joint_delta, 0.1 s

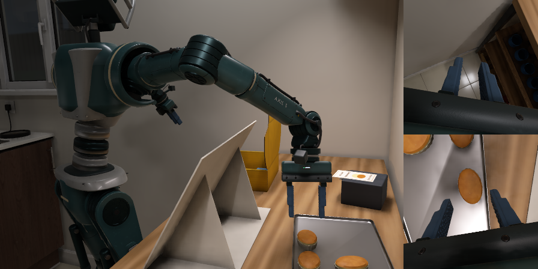R joints 54 103 -88 90 86 -66 131, 209 -657 75, -19 -16 -97, -63 78 0, 58. L joints 44 52 -47 118 43 -79 43, 509 221 169, 57 -9 -82, -16 -99 0, 26. Torso joints 491. Base. Camera -491 -1094 431, 64 74 -20, 75 -66 -4

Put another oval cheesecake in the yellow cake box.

R480475466471506555502500 L500501500500500500500500 B500500500
